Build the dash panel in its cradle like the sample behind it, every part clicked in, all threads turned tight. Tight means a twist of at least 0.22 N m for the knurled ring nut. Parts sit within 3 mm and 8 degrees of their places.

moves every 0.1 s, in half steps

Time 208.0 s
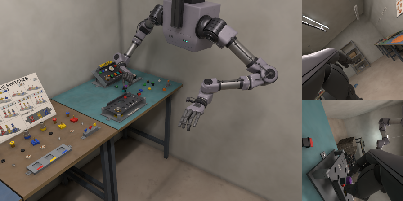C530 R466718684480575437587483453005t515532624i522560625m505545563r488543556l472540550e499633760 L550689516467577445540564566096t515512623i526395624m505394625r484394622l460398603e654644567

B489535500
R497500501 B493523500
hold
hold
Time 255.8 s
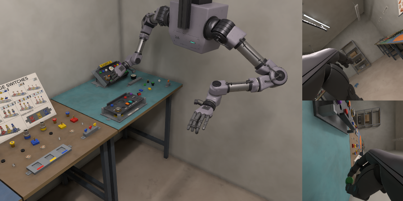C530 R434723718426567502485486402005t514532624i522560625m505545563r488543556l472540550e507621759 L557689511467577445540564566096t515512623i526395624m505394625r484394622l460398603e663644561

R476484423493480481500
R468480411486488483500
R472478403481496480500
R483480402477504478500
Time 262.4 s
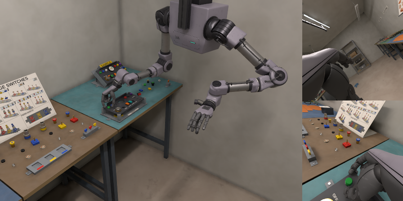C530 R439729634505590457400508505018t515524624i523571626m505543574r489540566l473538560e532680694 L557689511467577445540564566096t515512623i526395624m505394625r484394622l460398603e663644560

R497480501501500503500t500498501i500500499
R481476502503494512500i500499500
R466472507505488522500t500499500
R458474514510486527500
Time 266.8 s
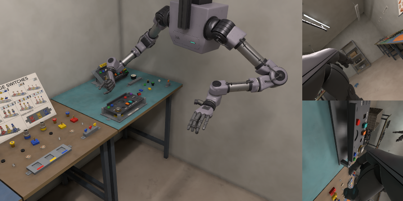C530 R426717665433546442573528438020t515522624i523571626m505543574r489540566l473538560e503652740 L557689511467577445540564566096t515512623i526395624m505394625r484394622l460398603e663644560

R513506534516468507500
R507502523511480505500
hold
hold
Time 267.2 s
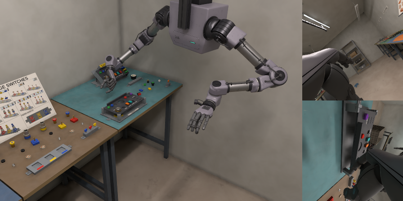C530 R428717670441548436580535452020t515522624i523571626m505543574r489540566l473538560e500648741 L557689511467577445540564566096t515512623i526395624m505394625r484394622l460398603e663644560

hold
R505504522508488502500
R511508547516474503500
R512508565521468503500
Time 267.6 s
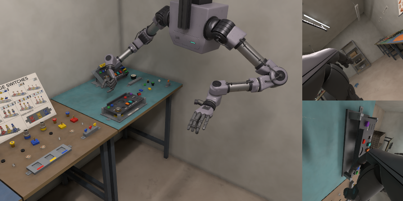C530 R429718675446551433584539462020t515522624i523571626m505543574r489540566l473538560e498645743 L557689511467577445540564566096t515512623i526395624m505394625r484394622l460398603e663644560

R511508571522468501500
R514508579523470497500
R517508589527472495500
R521508598526476492500
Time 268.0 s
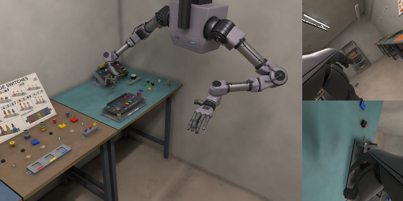C530 R433721692462563433590542489020t515522624i523571626m505543574r489540566l473538560e493637746 L557689511467577445540564566096t515512623i526395624m505394625r484394622l460398603e663644560

R526508602525478489500
R530508602526480487500
R532508598524484487500
R538508594523488484500
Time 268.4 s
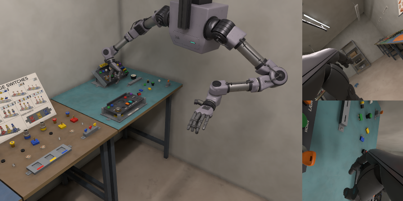C530 R440723714477577441593535509020t515522624i523571626m505543574r489540566l473538560e490630749 L557689511467577445540564566096t515512623i526395624m505394625r484394622l460398603e663644560

R547508594521490483500
R553508590519492482500
R560508585518494480500
R568508577514496478500
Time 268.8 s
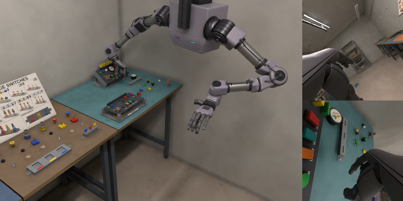C530 R451725734491587451596520519020t515522624i523571626m505543574r489540566l473538560e491626751 L557689511467577445540564566096t515512623i526395624m505394625r484394622l460398603e663644560

R574508573513496477500
R582510566508496477500
R589510556506498477500
R595512541504500477500
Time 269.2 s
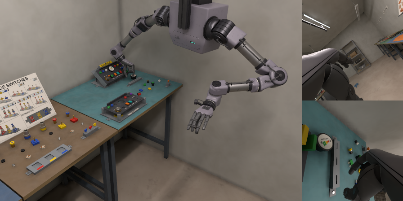C530 R469727749507590457598503522020t515522624i523571626m505543574r489540566l473538560e495626753 L557689511467577445540564566096t515512623i526395624m505394625r484394622l460398603e663644560

R597516529499502478500
R598520512493504477500
R590524495489506480500
R575526481489508486500
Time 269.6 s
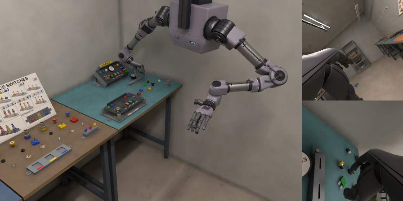C530 R490731752520586453597488519020t515522624i523571626m505543574r489540566l473538560e504631754 L557689511467577445540564566096t515512623i526395624m505394625r484394622l460398603e663644560

R553524476490508493500
R525514483493504497500
hold
hold
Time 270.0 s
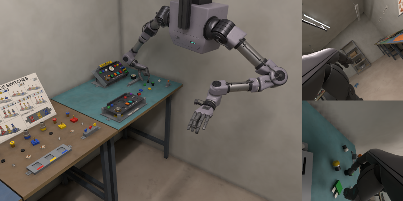C530 R498734748521583448598485517020t515522624i523571626m505543574r489540566l473538560e508634754 L557689511467577445540564566096t515512623i526395624m505394625r484394622l460398603e663644560

hold
hold
hold
B503499495
B512495482
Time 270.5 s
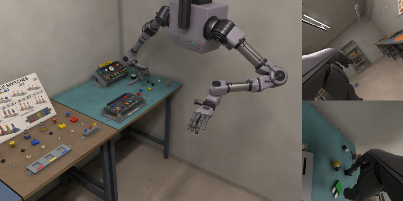C530 R498734749521583448598485516020t515522624i523571626m505543574r489540566l473538560e508634754 L556689511466577445540564565096t515512623i526395624m505394625r484394622l460398603e662644560

B523490464
B532486449
B537483440
B538483440
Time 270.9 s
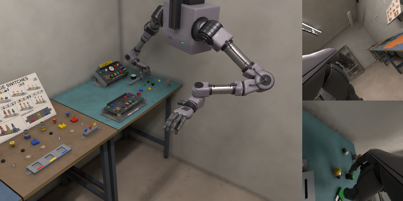C530 R500734755514583446599485503020t515522624i523571626m505543574r489540566l473538560e511634759 L525689511459577450549564559096t515512623i526395624m505394625r484394622l460398603e637644545

B533486449
B523490463
B510495482
hold
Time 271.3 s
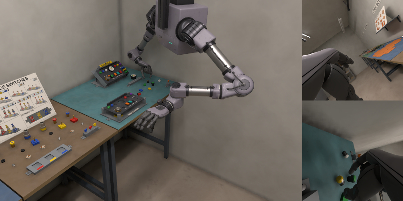C530 R501734759507583444599486491020t515522624i523571626m505543574r489540566l473538560e514634762 L499689514454577455555564553096t515512623i526395624m505394625r484394622l460398603e613644536

hold
hold
R498500499
hold
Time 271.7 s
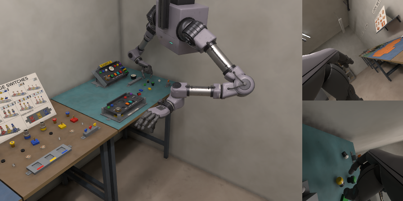C530 R502734759507583444599485492020t515522624i523571626m505543574r489540566l473538560e514634762 L500689514454577455555564553096t515512623i526395624m505394625r484394622l460398603e614644536

hold
R503504499500504500500
R504508500500506500500
R506514501500508500500
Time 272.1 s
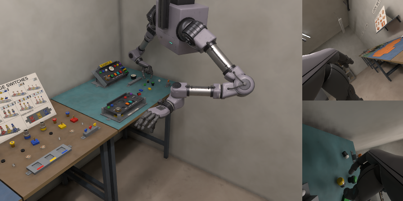C530 R503735759506583444598485489020t515522624i523571626m505543574r489540566l473538560e514635762 L500689514454577455555564553096t515512623i526395624m505394625r484394622l460398603e614644536

R504520500500508500500
R503524499
R501526498t500501500i500498500
R501520498t500504500i499494500
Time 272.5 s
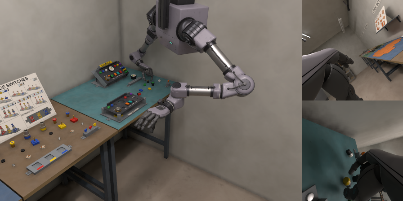C530 R503740759504583444598485486019t515523624i523570626m505543574r489540566l473538560e514641758 L500689514454577455555564553096t515512623i526395624m505394625r484394622l460398603e614644536

R501514498
Rt500504500i499494500
R500502500t500504500i500496500
hold
